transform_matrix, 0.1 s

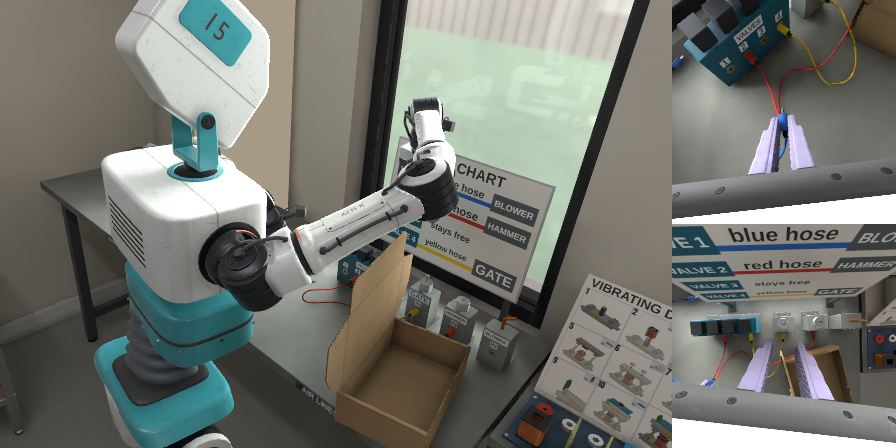R 582 -146 1141, 24 -1 -97, -3 -100 0, 34. L 399 78 893, 43 -22 -87, -46 -89 0, 13. Base. Camera -304 -831 1669, 58 67 -47, 78 -63 8
right matrix: 0.970 -0.033 0.242 0.582 -0.032 -0.999 -0.010 -0.146 0.242 0.002 -0.970 1.141; gripper: 0.034
left matrix: 0.775 -0.462 0.431 0.399 -0.404 -0.887 -0.223 0.078 0.485 -0.001 -0.874 0.893; gripper: 0.013
base: 0.000 0.000 0.000

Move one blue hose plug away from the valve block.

right matrix: 0.944 -0.143 0.296 0.548 -0.136 -0.990 -0.043 -0.112 0.300 0.000 -0.954 1.146
left matrix: 0.801 -0.387 0.457 0.399 -0.335 -0.922 -0.194 0.031 0.496 0.002 -0.868 0.878; gripper: 0.000
